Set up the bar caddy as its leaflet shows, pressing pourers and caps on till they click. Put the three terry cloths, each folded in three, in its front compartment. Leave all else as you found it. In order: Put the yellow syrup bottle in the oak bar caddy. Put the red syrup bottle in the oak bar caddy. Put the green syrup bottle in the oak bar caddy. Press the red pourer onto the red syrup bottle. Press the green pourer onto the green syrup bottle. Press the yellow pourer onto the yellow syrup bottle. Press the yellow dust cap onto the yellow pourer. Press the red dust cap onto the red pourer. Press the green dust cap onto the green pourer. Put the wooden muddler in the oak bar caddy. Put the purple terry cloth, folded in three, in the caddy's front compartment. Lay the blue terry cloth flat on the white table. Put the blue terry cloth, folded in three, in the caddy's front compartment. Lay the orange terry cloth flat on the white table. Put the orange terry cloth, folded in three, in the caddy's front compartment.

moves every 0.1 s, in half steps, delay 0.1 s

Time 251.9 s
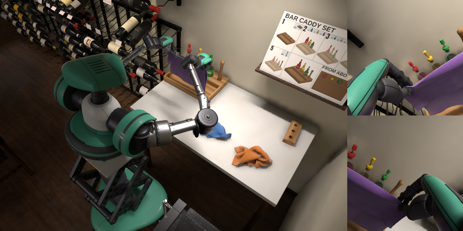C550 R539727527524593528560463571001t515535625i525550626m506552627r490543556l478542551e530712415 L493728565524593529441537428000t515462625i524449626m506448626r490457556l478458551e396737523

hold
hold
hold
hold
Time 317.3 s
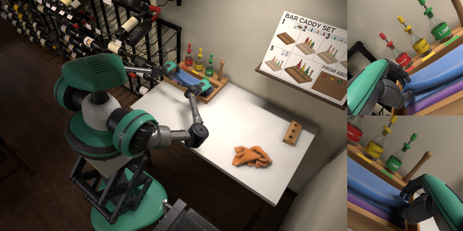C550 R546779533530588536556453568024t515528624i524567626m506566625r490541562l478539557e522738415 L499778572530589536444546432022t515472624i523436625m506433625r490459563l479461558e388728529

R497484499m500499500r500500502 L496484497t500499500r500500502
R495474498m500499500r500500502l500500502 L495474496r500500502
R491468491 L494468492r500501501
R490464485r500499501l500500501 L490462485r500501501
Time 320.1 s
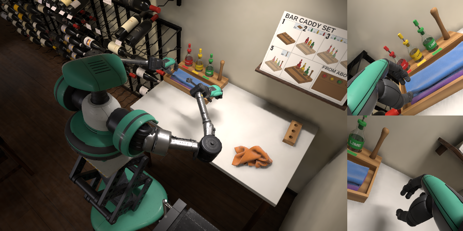C550 R554758492520597515581475554032t515524624i524570626m506570625r490540566l478539560e532723386 L495759553521595524437532429022t515472624i523435626m506434625r490460566l479461560e383717532

R523498432494532505500e500484470
R522500430495532507500e500482469
R523500427495534507500
R521500428497534508500
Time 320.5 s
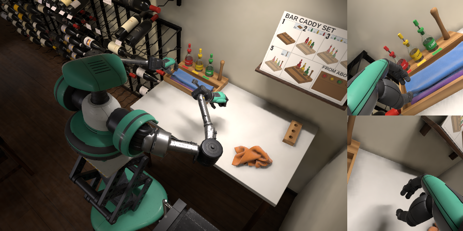C550 R559758477518598508592480534032t515524624i524570626m506570625r490540566l478539560e532720379 L495759553521595524437532429022t515472624i523435626m506434625r490460566l479461560e383717532

R523500427499534507500
R523502427499534507500
R522504430497532508500
R520506431497532508500
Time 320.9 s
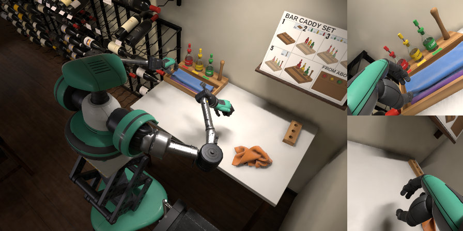C550 R564758461514599503598485510032t515524624i524570626m506570625r490540566l478539560e531718372 L495759553521595524437532429022t515472624i523435626m506434625r490460566l479461560e383717532

R521506433498530505500
R520506435498528505500
R520506438499528507500
R517508442501526506500
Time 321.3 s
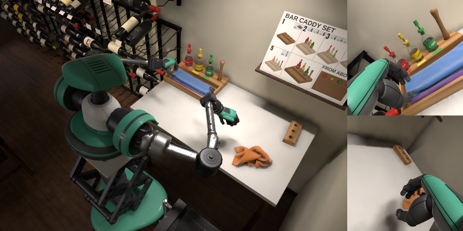C550 R568759447510600500599490489032t515524624i524570626m506570625r490540566l478539560e529715365 L495759553521595524437532429022t515472624i523435626m506434625r490460566l479461560e383717532

R515508447500524504500
R515506454499522503500
R511504460499518503500
R506502477499510503500
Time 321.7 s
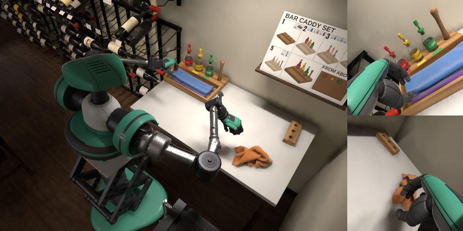C550 R572761436506600499595494471032t515524624i524570626m506570625r490540566l478539560e527713360 L495759553521595524437532429022t515472624i523435626m506434625r490460566l479461560e383717532

R503500492
R500500500
hold
hold
hold
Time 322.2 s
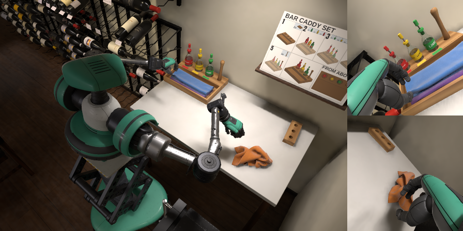C550 R572761433505600498594495467032t515524624i524570626m506570625r490540566l478539560e527712359 L495759553521595524437532429022t515472624i523435626m506434625r490460566l479461560e383717532

R505508497500504500500t500501500i500499500m500499500
R511520494499508498500
R515528494499510498500
R515532494499510498500
R517536493499512498500
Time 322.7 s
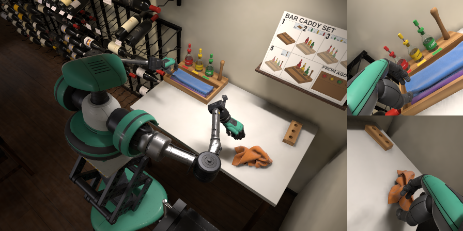C550 R574765432506600498593494463030t515524624i524569626m506569625r490540566l478539560e527713360 L495759553521595524437532429022t515472624i523435626m506434625r490460566l479461560e383717532

R515538494499514498500
R515538494499514498500
R513542495499514498500e505512518
R512542494499512498500
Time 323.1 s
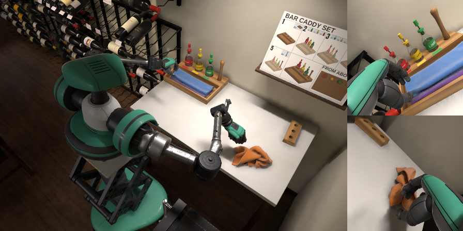C550 R578773431506600497589493454030t515524624i524569626m506569625r490540566l478539560e528717363 L495759553521595524437532429022t515472624i523435626m506434625r490460566l479461560e383717532

R511538494498510496500
R509538495499506498500
R508536498
R508532498
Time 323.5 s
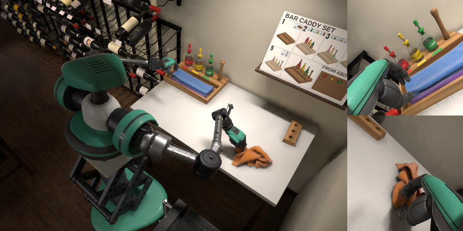C550 R580781430507600495585491448030t515524624i524569626m506569625r490540566l478539560e529719366 L495759553521595524437532429022t515472624i523435626m506434625r490460566l479461560e383717532

R505526497
R501514497
hold
hold
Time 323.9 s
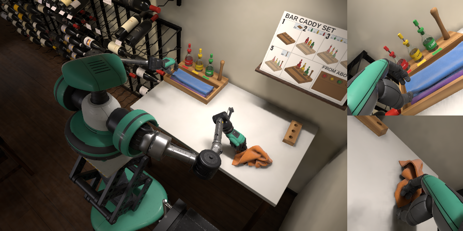C550 R581787429507600495585492448030t515524624i524569626m506569625r490540566l478539560e529721367 L495759553521595524437532429022t515472624i523435626m506434625r490460566l479461560e383717532

hold
R500504500
R500508500
R500508500
hold
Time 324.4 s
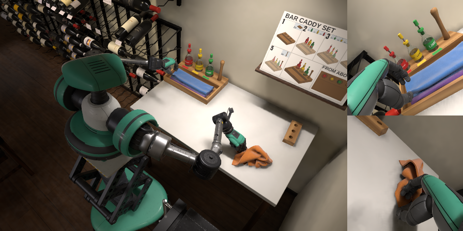C550 R581788429507600495585491448030t515524624i524569626m506569625r490540566l478539560e529721367 L495759553521595524437532429022t515472624i523435626m506434625r490460566l479461560e383717532

hold
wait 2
R500504500
hold
hold
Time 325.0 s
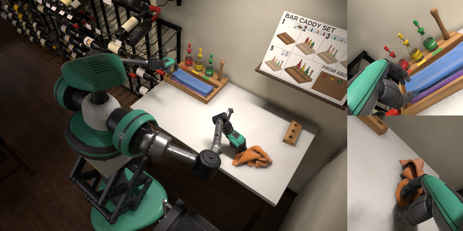C550 R581788429507600495585491448030t515524624i524569626m506569625r490540566l478539560e529722367 L495759553521595524437532429022t515472624i523435626m506434625r490460566l479461560e383717532

R500504500
hold
hold
R500504500m501500501
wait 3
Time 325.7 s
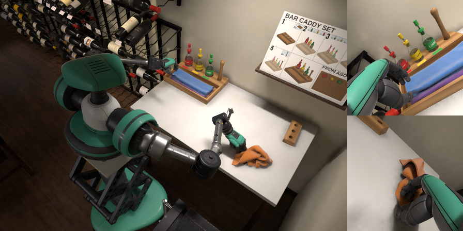C550 R581789429508600495585491448030t515524624i524569625m507569626r490540566l478539560e529722367 L495759553521595524437532429022t515472624i523435626m506434625r490460566l479461560e383717532

Rt500504500i500495500m500494500
hold
Rt500504500i500494500m499494500
Rt500504500i500494500m499494500
Rt500504500i500494500m500494500
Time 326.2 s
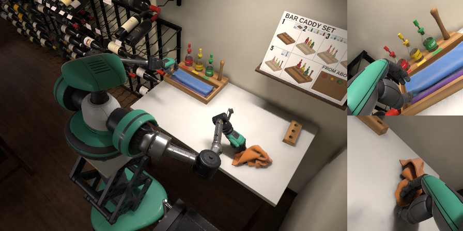C550 R582789429508600495585491448021t515529624i524565626m506563626r490540566l478539560e529722367 L495759553521595524437532429022t515472624i523435626m506434625r490460566l479461560e383717532

Ri500493499m500494499
Rt500504500i500493499m500494499
R498506501t500504500i500494500m500495500
Rt500504500i500495500m500496500
